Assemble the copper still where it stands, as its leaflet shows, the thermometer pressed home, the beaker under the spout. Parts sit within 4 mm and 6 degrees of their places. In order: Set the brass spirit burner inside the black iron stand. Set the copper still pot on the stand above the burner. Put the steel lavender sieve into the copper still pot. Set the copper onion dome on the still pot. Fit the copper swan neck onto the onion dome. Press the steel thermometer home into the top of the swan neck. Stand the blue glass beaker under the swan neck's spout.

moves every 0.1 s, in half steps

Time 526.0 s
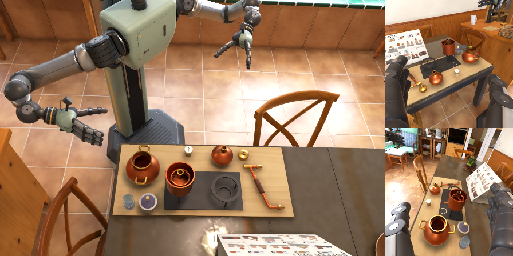C555 R430741416596526502508477403126t500425645i523574647m500574647r477574647e338761478 L555752518460526412412516545126t500576645i523426647m500426647r477426647e558781633

R499498502 L499498502
R499494502 L499494502
R499484502e500486500 L499484502e500486500
R499470502e500470502 L499470502e498470500
R499456502e500458500 L499456502e498458500
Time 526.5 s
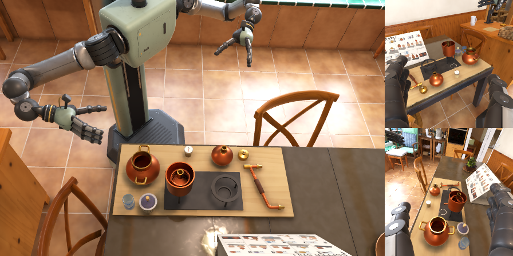C555 R430736416596526502508477403126t500425645i523574647m500574647r477574647e338758478 L555747518460526412412516545126t500576645i523426647m500426647r477426647e559778633

R499446504e500452498 L499448502e504452499
R499446502e499454496 L499448502e504454499
R500456502e501460498 L500456502e502460500
R500460502e500462500 L500460502e500460500
R499460502e500460500 L499460502e498460500
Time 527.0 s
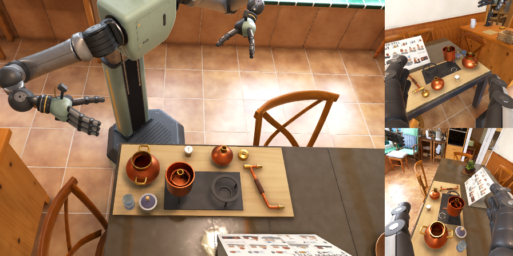C555 R430724416596527502508477403126t500425645i523574647m500574647r477574647e338746477 L555735518460526412412516545126t500576645i523426647m500426647r477426647e559766633

R497454503e500458500 L497456505e500458500
R499456502e500458500 L499456504e500460500
R499458504e500460500 L499458502e500460500
R499460502e500460500 L500460502e500460500
R499464502e500462502 L499464502e498462500
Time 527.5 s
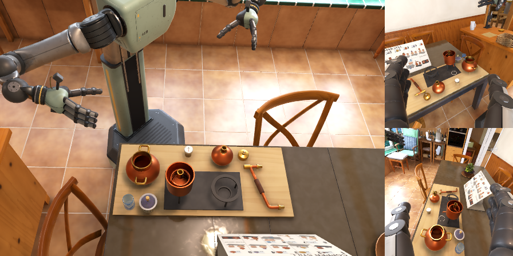C555 R430712416596527502508477403126t500425645i523574647m500574647r477574647e338735477 L555724518460526412412516545126t500576645i523426647m500426647r477426647e559755633

R499474502e500468506 L499474502e492470502
hold
hold
hold
hold
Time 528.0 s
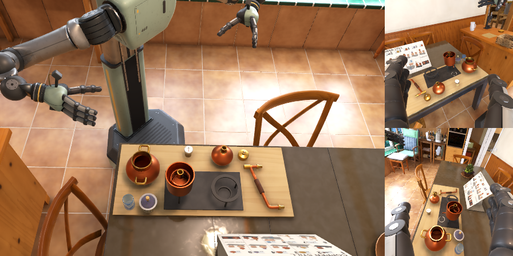C555 R430710416596526502508477403126t500425645i523574647m500574647r477574647e338730478 L555722518460526412412516544126t500576645i523426647m500426647r477426647e558751633

hold
B500500499
B503503493
B509508482
B516513468
B522518455
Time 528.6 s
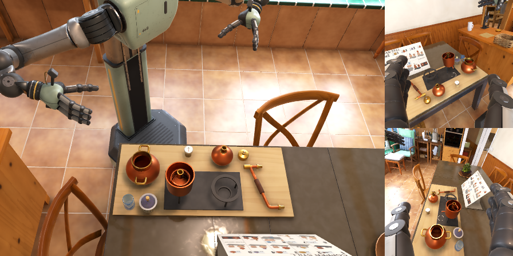C555 R425710417597526497503477403126t500425645i523574647m500574647r477574647e339730483 L556721512456526414414516549126t500576645i523426647m500426647r477426647e567751627

B527521445
B531525436
B534526431
B537528425
B536528426
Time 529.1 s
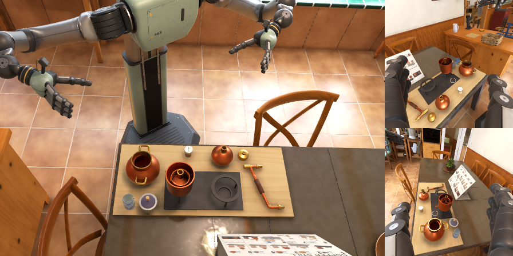C555 R414710423593526474479477405126t500425645i523574647m500574647r477574647e345730509 L564722484436526428429516568126t500576645i523426647m500426647r477426647e601751592

B536528426
B535527429
R500498502 B531524437
B527521444
B521517455
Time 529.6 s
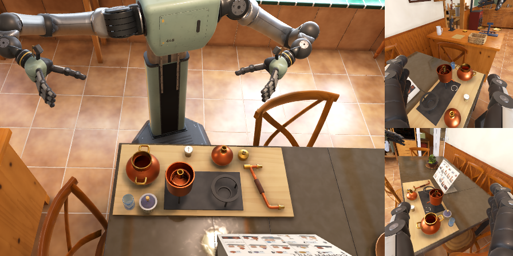C555 R404710432583527451456477413126t500425645i523574647m500574647r477574647e357730532 L564722453420526446448515584126t500576645i523426647m500426647r477426647e626751549

B515513467
B509508479
hold
hold
hold
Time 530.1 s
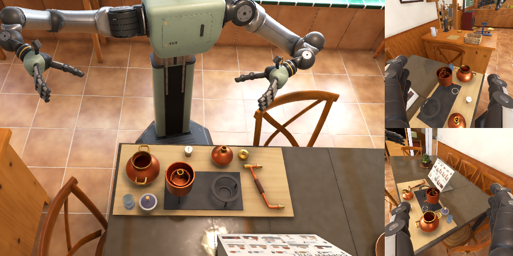C555 R401710436580526446451477416126t500425645i523574647m500574647r477574647e362731539 L562722446416526451454516587126t500576645i523426647m500426647r477426647e631751538

hold
hold
hold
hold
hold
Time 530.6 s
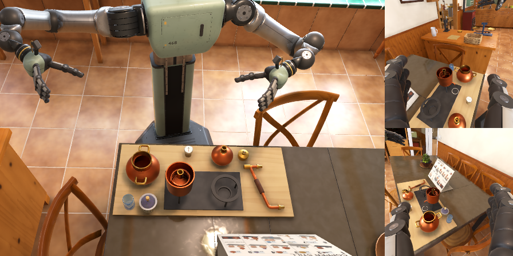C555 R401710435580527446451477416126t500425645i523574647m500574647r477574647e361730538 L562722445417526451454516587126t500576645i523426647m500426647r477426647e631751537

hold
hold
Li500499500r500499500
Li500494497r500494497
Li500484492r500484492
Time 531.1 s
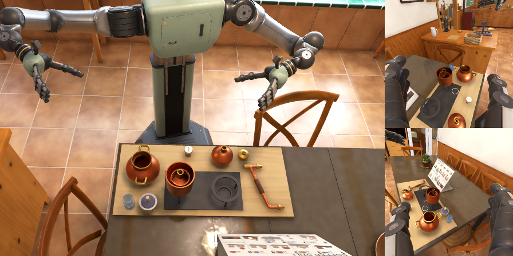C555 R401710435580526446451477416126t500425645i523574647m500574647r477574647e361730538 L562722445417526451454516587126t500576645i523422645m500426647r477422645e631751537

Li500480488r500480488
Li500482489r500482489
Li500487491r500487491
Li500491493r500491493
hold
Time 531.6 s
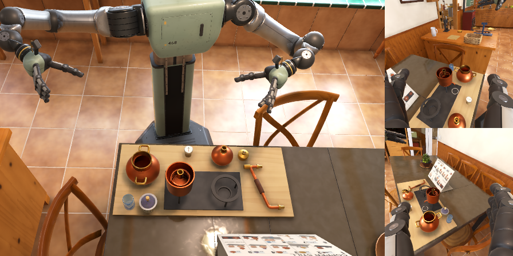C555 R401710435580526446451477416126t500425645i523574647m500574647r477574647e361730538 L562722445417526451454516587126t500576645i523399631m500426647r477399631e631751537

hold
L501498504478506487500t500497500m500503500
L501498504452514473500t500494500m500506500
L500498502432522461500t500491500m500509500
L500498502420526452500t500490500m500510500
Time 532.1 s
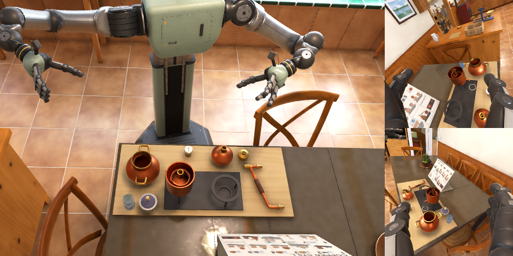C555 R401710435580526446451477416126t500425645i523574647m500574647r477574647e361730538 L562721445417526451472556578116t500568645i523397629m500434647r477397629e632750539

L500500502411528448500t500490500m500510500
L501500504411528450500t500492500m500510500
L501498504409528449500t500494500m500510500
L501498504411528448500t500494500m500511500
L500498502410528446500t500494499m500511500
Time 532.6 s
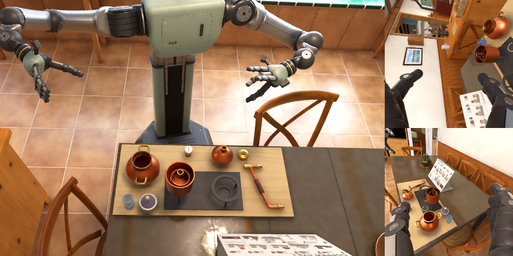C555 R401710435580526446451477416126t500425645i523574647m500574647r477574647e361730538 L562722446416526451525596508089t500557646i523397629m500450647r477397629e634746542

L500500502411528448500t500493499m500511500
L501500504411528450500t500492499m500511500
L501498504409528449500t500492500m500512500
L501498504410528446500t500491500m500512500
L500498502413526448500t500491500m500512500
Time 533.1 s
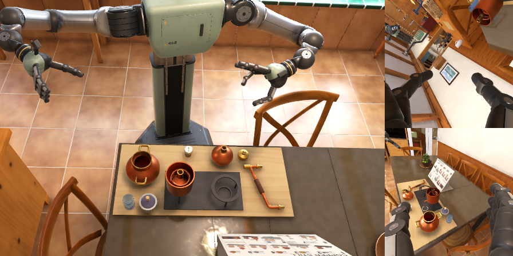C555 R401710435580526446451477416126t500425645i523574647m500574647r477574647e361730538 L562722446417526451555547431062t500547645i523397629m500467647r477397629e636741546

L500498502411526450500t500491500m500512500
L501500504411528450500t500491500m500507500
L501498504413528450500t500490500m500506500
L500498502411528448500t500489500m500504500
L499498502411528448500t500488500
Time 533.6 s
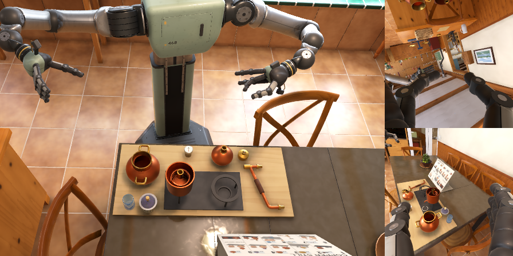C555 R401710435580526446451477416126t500425645i523574647m500574647r477574647e361730538 L562722445416526452534454418037t500533645i523397629m500478647r477397629e638735549

L499498504411526448500t500488500
L501500504413526450500t500497499m500506498e502488510
L501500504413528450500t500490496i500504504m500518493r500504504
L500498502420526454500t500497500i500500499m500499500r500500499
L500500500435520463500t500497500i500500499m500501500r500500499
